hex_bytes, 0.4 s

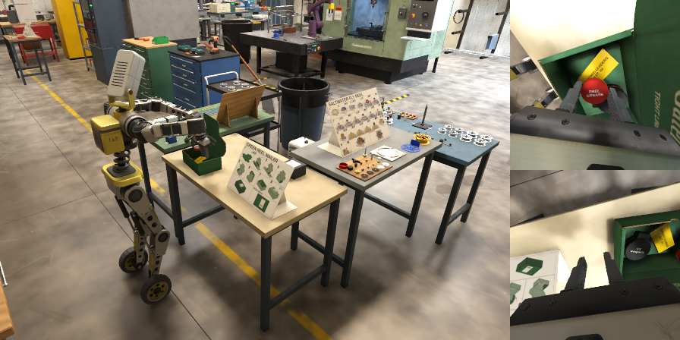R -300 943 1908, 13 99 11, -64 0 77, 32. L -382 1000 2143, 0 100 0, 100 0 7, 47. Base. Camera 1120, 0 48 88, 100 0 0

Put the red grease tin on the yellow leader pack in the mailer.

800800800800800800B5381C7F8B838008008009EB800800800
